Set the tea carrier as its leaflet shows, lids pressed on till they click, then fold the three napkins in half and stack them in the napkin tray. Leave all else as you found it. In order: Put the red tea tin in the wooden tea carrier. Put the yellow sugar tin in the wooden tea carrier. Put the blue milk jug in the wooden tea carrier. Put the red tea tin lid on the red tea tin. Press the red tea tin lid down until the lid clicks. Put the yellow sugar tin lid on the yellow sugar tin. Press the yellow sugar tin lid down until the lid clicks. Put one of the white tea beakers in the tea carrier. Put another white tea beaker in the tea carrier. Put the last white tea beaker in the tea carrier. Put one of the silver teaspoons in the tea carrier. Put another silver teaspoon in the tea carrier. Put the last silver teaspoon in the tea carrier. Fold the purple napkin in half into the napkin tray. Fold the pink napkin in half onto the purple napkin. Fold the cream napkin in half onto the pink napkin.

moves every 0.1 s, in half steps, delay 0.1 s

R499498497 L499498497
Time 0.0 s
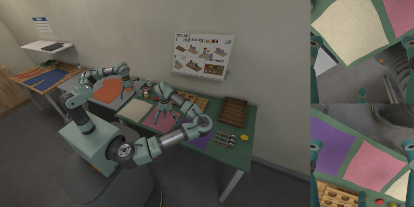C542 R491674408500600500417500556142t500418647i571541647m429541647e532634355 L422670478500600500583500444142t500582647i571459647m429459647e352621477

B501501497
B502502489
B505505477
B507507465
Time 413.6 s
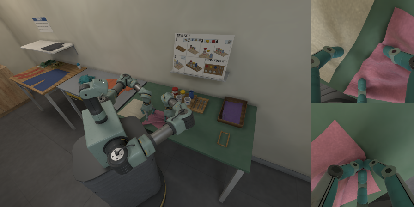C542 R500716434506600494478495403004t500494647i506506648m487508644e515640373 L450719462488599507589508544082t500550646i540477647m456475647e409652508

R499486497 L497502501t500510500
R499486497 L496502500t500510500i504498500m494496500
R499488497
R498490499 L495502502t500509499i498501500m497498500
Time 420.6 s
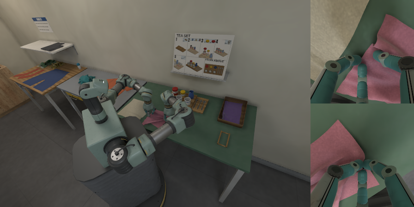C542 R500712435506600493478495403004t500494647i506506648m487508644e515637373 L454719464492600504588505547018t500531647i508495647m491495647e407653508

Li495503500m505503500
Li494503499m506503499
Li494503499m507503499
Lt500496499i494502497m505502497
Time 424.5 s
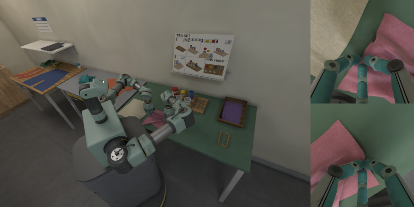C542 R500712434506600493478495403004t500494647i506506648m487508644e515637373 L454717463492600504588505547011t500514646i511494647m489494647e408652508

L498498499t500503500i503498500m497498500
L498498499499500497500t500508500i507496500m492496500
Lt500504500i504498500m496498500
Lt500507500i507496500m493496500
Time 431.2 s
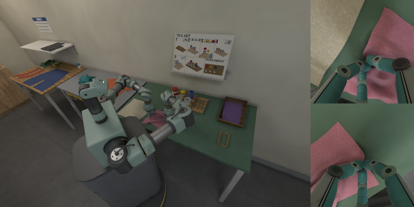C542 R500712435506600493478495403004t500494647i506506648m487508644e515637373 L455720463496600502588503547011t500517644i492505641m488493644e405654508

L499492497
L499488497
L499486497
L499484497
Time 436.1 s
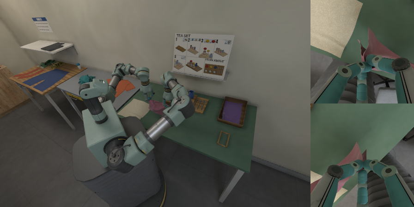C542 R502676435504600496461498408004t500494647i506506648m487508644e512614368 L458676465498600504593501538011t500516644i491506640m489493643e407627507

hold
hold
hold
B503497498
B510489495
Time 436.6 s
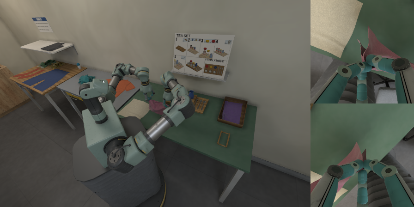C542 R502675435504600496461498408004t500494647i506506648m487508644e512614368 L458676465498600504593501538011t500516644i491506640m489493643e407627507

R501498496502500501500 B518480491
B526471487
B533464483
B538458481
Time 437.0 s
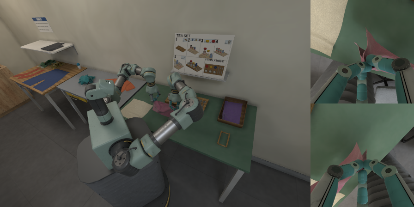C542 R515675428504600496458498409004t500494647i506506648m487508644e522614361 L473676459498600504594500535011t500516644i491506640m489493643e421627503

R499498497 B541453479
B543451478
B544451477
B543452478
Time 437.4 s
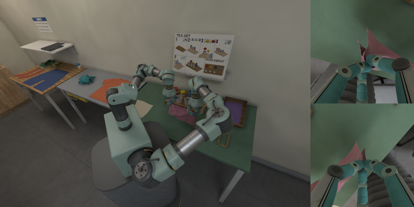C542 R544676411503600496453498412004t500494647i506506648m487508644e546614345 L504676445498600504596501529011t500516644i491506640m489493643e452627493

B540455479
B535460482
B530467484
B523474488
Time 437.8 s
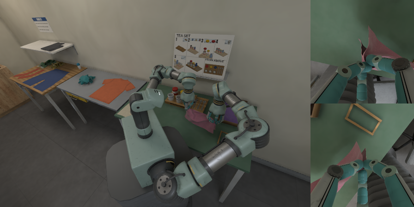C542 R570676393503600496448498415004t500494647i506506648m487508644e568614327 L532676430498600505597501523011t500516644i491506640m489493643e484627481

B515483492
B507492496
hold
hold
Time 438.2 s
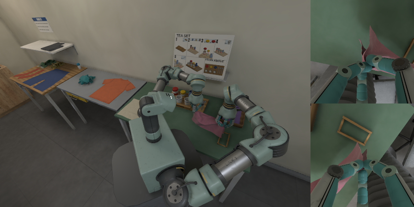C542 R579676386503600496446498416004t500494647i506506648m487508644e577614319 L541676424498600505598501521011t500516644i491506640m489493643e497627475

hold
hold
hold
hold
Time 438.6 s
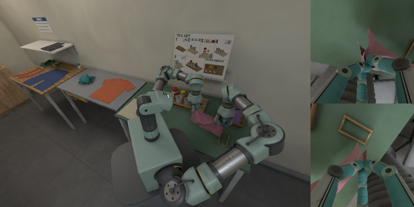C542 R578676388503600496446498416004t500494647i506506648m487508644e577614319 L540676425498600504598501521011t500516644i491506640m489493643e497627475

hold
hold
hold
hold
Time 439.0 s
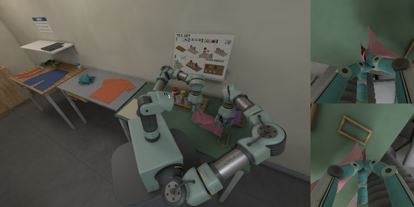C542 R578676387503600496446498416004t500494647i506506648m487508644e577614319 L540676424498600505598501521011t500516644i491506640m489493643e497627475

hold
hold
hold
hold
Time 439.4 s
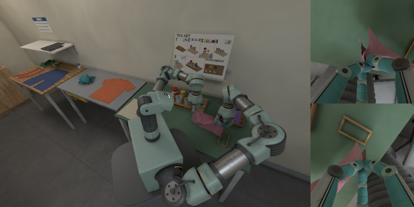C542 R578676387503600496446498416004t500494647i506506648m487508644e577614319 L540676424498600505598501521011t500516644i491506640m489493643e497627475

hold
hold
hold
hold
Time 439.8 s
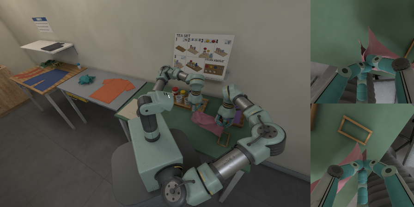C542 R578676387503600496446498416004t500494647i506506648m487508644e577614319 L540676424498600505598501521011t500516644i491506640m489493643e497627475

hold
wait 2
L501498498
R503498497501504498500 L507498503501502498500
R510496497503508497500 L519496507502504494500
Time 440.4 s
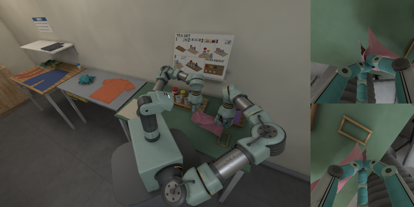C542 R578676387503600496446498416004t500494647i506506648m487508644e577614319 L540676424498600505598501521011t500516644i491506640m489493643e497627475

R517496496503512497500 L532496512501508492500
R523496496506516496500 L543496517502510490500
R527496496506520496500 L554498521503512488500
R532496495507524494500 L561498524503512486500
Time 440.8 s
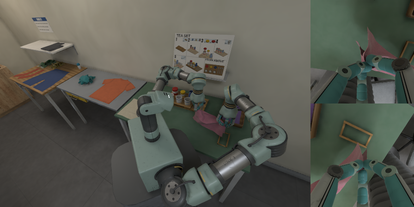C542 R581675387505600498440501420004t500494647i506506648m487508644e577614318 L546676427503600505599496516011t500516644i491506640m489493643e497627475

R534496496507526494500 L567498526504514484500
R535496499509526495500 L567496526505514483500
R534498500509526495500 L569496527507514483500
R534496500509526495500 L570498525507512483500
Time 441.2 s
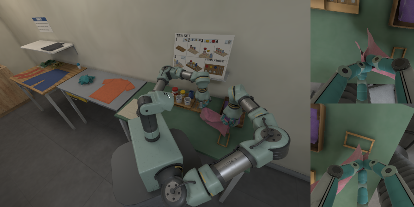C542 R587675387508600501429506430004t500494647i506506648m487508644e578615316 L558676432512599507599487508011t500516644i491506640m489493643e498627474

R534498500509526495500 L570498523507512483500
R534496500510526495500 L570498523507512483500
R533498502510526495500 L570498523507512483500
R533498504510526497500 L570498523508512484500
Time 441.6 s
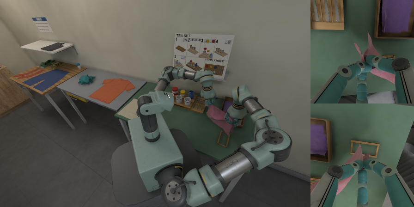C542 R594675388511599505419512443004t500494647i507505648m487508644e579616315 L571676437522597509598478500011t500516644i490506640m489493643e501628473

R534498507511528498500 L571498521508512484500
R534496507511528498500 L573498522508512484500
R534496507511528498500 L573498522509510482500
R531498508511526498500 L571496521509510482500
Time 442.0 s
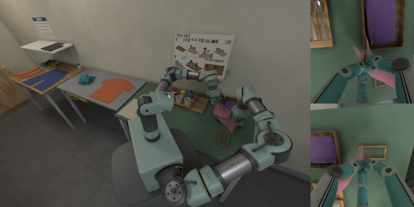C542 R600675390513599509411516458004t500494647i507505648m487508644e580618315 L584676441531594511595469492011t500516644i490506640m489493643e505629471

R532498511511526498500 L571496521509510482500
R532498511513526499500 L570496519508510484500
R532498511513528499500 L571498517510508485500
R532498511515528500500t500508496 L571498517510508485500
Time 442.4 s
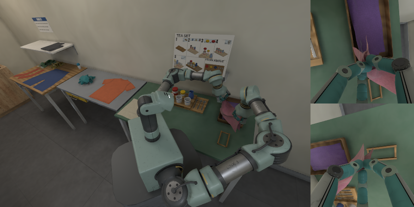C542 R606675392516598514405519474004t500494647i507505648m487508644e581620315 L596676445541590514591461485011t500516644i490506640m489493643e509631469

R530500512515528500500 L567498515513508484500
R530500512515528500500 L563498516513508484500
R528498511515528500500 L559498514513506484500
R525498512517528500500 L557498514512504485500
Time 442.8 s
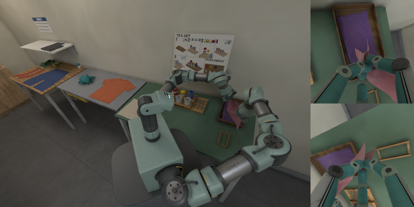C542 R612676395519596519402521492004t500494647i507505648m487508644e581623315 L609676449549585518586454478011t500516644i490506640m489493643e514633466

R523500511517528500500 L553500512512504485500i500499501
R524500509516528502500 L552500510512504485500
R523500511516528502500 L550500509512504485500
R523500513518528503500 L550498509512504485500
